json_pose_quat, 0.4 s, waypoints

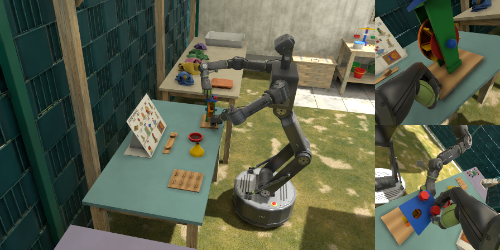R 536 -36 227, 0 0 -100, -49 87 -1, 23, tips 14 28 125, 24 67 125, 6 64 125, -10 40 66, -21 39 60. L 454 37 28, 5 -32 -95, -97 23 -12, 0, tips 21 -44 80, 17 -48 125, 6 -44 75, -10 -40 66, -22 -38 60. Base. Camera 208 2113 1282, 19 -83 -52, -97 -23 2
{"right": {"position": [0.536, -0.036, 0.227], "rotation": [0.002, -0.252, 0.968, -0.003], "gripper": 0.023, "thumb": [0.014, 0.028, 0.125], "index": [0.024, 0.067, 0.125], "middle": [0.006, 0.064, 0.125], "ring": [-0.010, 0.040, 0.066], "little": [-0.021, 0.039, 0.060]}, "left": {"position": [0.454, 0.037, 0.028], "rotation": [0.080, 0.605, -0.779, 0.141], "gripper": 0.000, "thumb": [0.021, -0.044, 0.080], "index": [0.017, -0.048, 0.125], "middle": [0.006, -0.044, 0.075], "ring": [-0.010, -0.040, 0.066], "little": [-0.022, -0.038, 0.060]}, "base": [0.000, 0.000, 0.000]}

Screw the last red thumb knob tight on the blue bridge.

{"right": {"position": [0.536, -0.037, 0.227], "rotation": [0.001, 0.007, 1.000, -0.001], "gripper": 0.003, "thumb": [0.017, 0.044, 0.120], "index": [0.023, 0.059, 0.123], "middle": [0.006, 0.059, 0.123], "ring": [-0.010, 0.040, 0.063], "little": [-0.020, 0.039, 0.057]}, "left": {"position": [0.451, 0.040, 0.015], "rotation": [0.083, 0.609, -0.778, 0.131], "index": [0.016, -0.049, 0.125], "middle": [0.006, -0.044, 0.074], "ring": [-0.010, -0.040, 0.067]}}
